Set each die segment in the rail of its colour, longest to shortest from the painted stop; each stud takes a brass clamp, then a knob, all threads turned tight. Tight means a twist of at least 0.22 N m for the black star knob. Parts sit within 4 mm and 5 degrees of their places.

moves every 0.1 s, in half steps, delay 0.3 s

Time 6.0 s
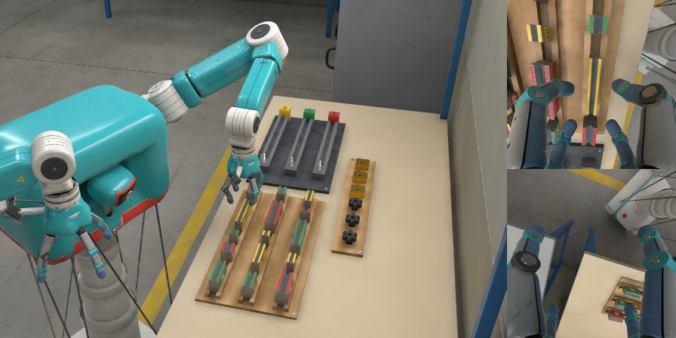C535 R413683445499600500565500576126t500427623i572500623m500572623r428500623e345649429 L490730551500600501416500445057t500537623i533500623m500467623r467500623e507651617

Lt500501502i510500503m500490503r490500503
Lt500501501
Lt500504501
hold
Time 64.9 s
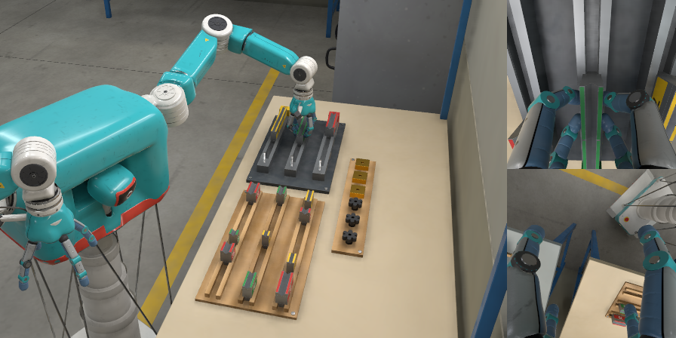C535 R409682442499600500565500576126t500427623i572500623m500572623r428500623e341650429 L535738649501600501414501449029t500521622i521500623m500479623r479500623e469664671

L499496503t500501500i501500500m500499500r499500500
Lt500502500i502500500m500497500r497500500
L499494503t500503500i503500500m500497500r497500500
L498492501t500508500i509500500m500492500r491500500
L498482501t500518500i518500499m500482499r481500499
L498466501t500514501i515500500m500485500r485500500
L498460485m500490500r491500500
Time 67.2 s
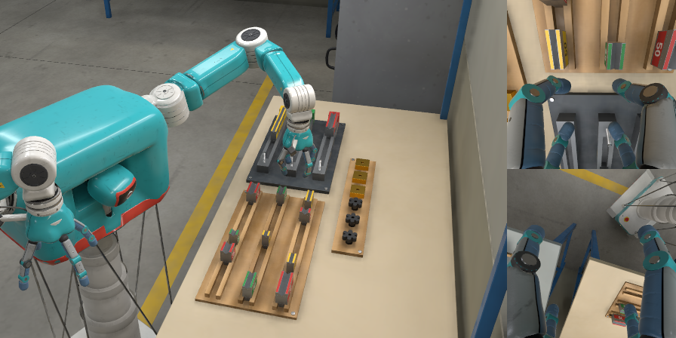C535 R409682442499600500565500576126t500427623i572500623m500572623r428500623e341650429 L526728579501600501414501449067t500540623i540500623m500460623r461500623e500666646

L485496398
L485496398
L486496400e523498402
L487496399
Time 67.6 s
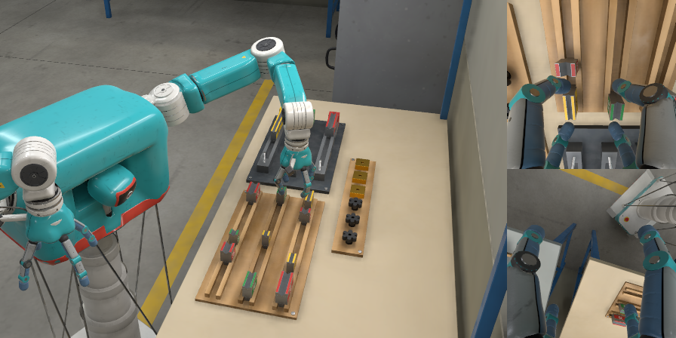C535 R409682442499600500565500576126t500427623i572500623m500572623r428500623e341650429 L523728556500600500414500449067t500540623i540500623m500460623r461500623e510667626

L485498398
L485498398
L485496398
L485496398
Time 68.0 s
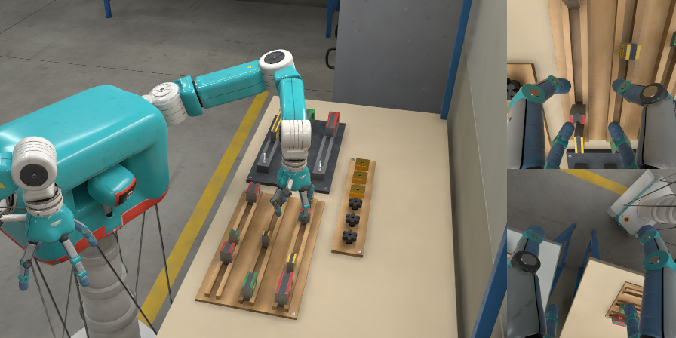C535 R409682442499600500565500576126t500427623i572500623m500572623r428500623e341650429 L520728533500600500414501449067t500540623i540500623m500460623r461500623e514667605

L486496400498500501500
L486498400
L485500398
L486506407
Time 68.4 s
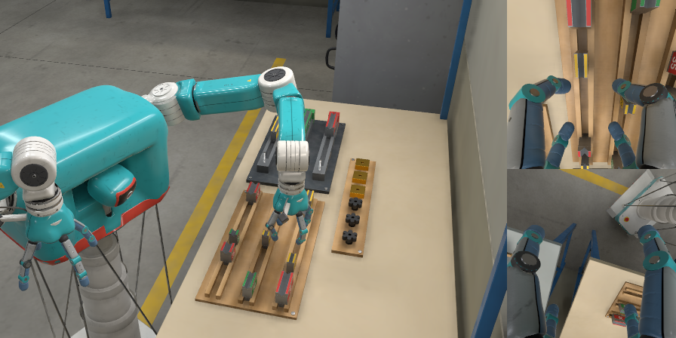C535 R409682442499600500565500576126t500427623i572500623m500572623r428500623e341650429 L517728510500600500414500449067t500540623i540500623m500460623r461500623e512670582

L488512425
L493520448
L497524469
L498520485
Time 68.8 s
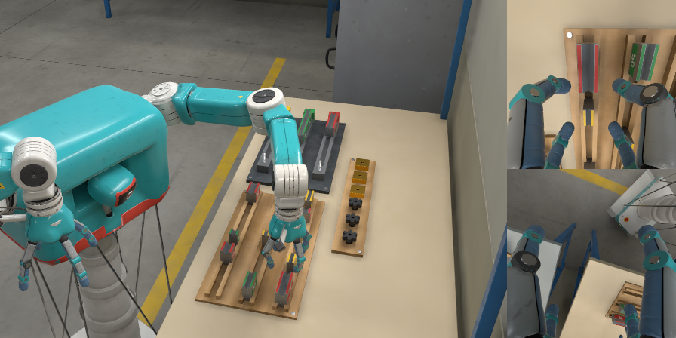C535 R409683442499600500565500576126t500427623i572500623m500572623r428500623e341650429 L514730489500600500414500449067t500540623i540500623m500460623r461500623e503674561

hold
hold
hold
hold
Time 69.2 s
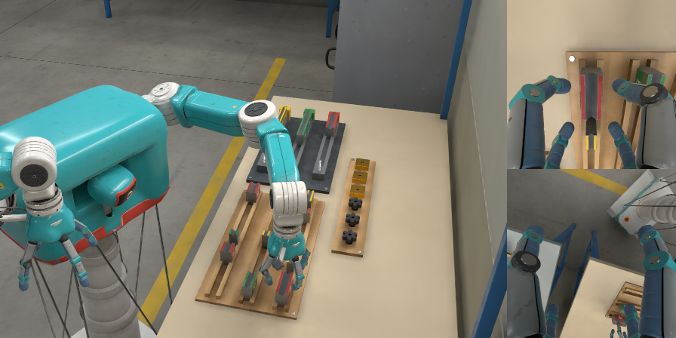C535 R409683442499600500565500576126t500427623i572500623m500572623r428500623e341650429 L514734485500600500414500449067t500540623i540500623m500460623r461500623e500677556

L499510503t500496500i496500500m500504500r504500500
L499524503t500495500i495500500m500505500r505500500
L499530503503500501500t500495500i495500500r505500500
L498526501t500494500i495500500m500505500r505500500
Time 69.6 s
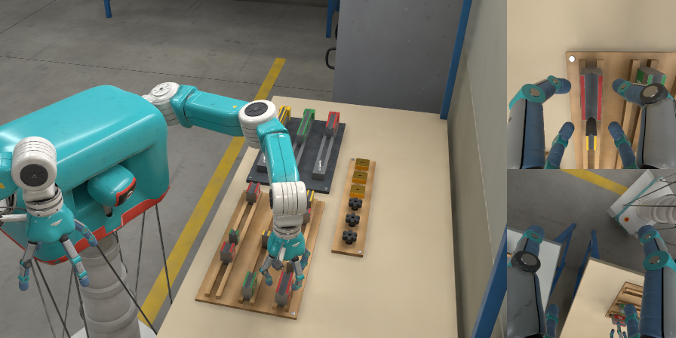C535 R409682442499600500565500576126t500427623i572500623m500572623r428500623e341650429 L514735485500600500414500449065t500539623i539500623m500460623r461500623e501677556

L498518501500500500500t500494500i495500500m500505500r505500500
L498512501t500494500i495500500m500505500r505500500
Lt500494500i495500500m500505500r505500500
Lt500494500i495500500m500505500r505500500
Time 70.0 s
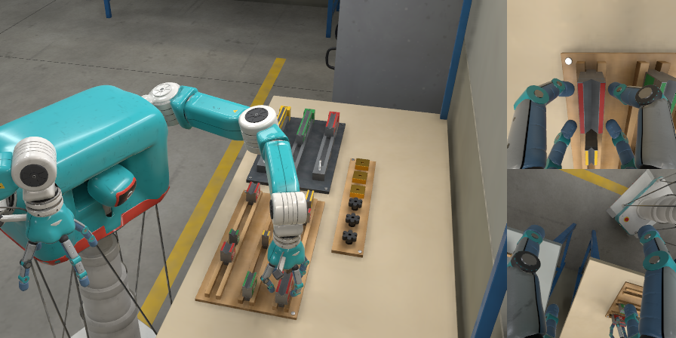C535 R409683442499600500565500576126t500427623i572500623m500572623r428500623e341650429 L514741485500600501414500449052t500532623i533500623m500466623r467500623e501681556

Lt500494500i495500500m500505500r505500500
Lt500500499i495500500m500505500r505500500
Lt500501499i501500500m500499500r505500500
Lt500487495i485500494m500515494r515500494
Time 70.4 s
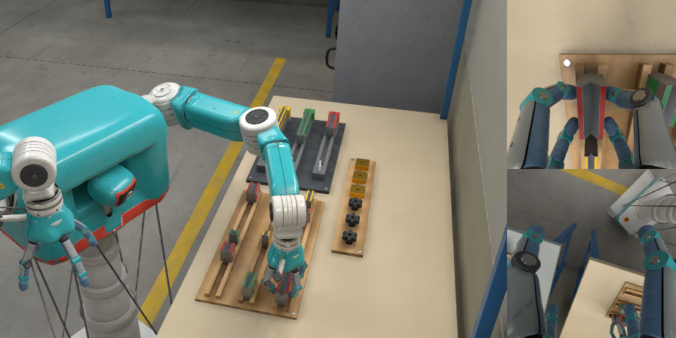C535 R409683442499600500565500576126t500427623i572500623m500572623r428500623e341650429 L514742485500600501414500449042t500527624i528500623m500471623r472500623e501681556

Lt500476489i470500484m500529485r529500484
Lt500469483i461500474m500539475r538500474
Li462500475
Lt500472484i463500476m500537476r536500476
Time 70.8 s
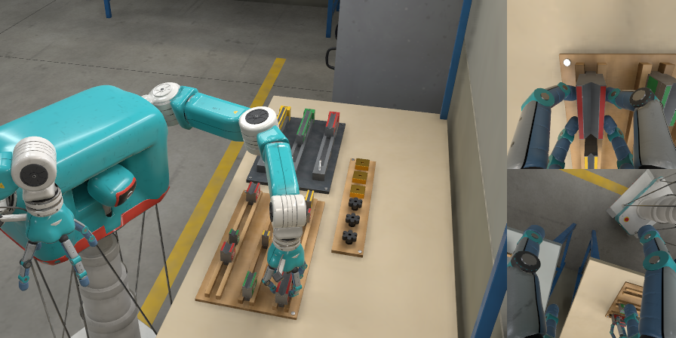C535 R409683442499600500565500576126t500427623i572500623m500572623r428500623e341650429 L514742485500600501414500449037t500524623i526500622m500474622r475500623e501681556

Lt500475486i465500479m500534479r533500479
Lt500480490i472500485m500527486r526500486
hold
hold
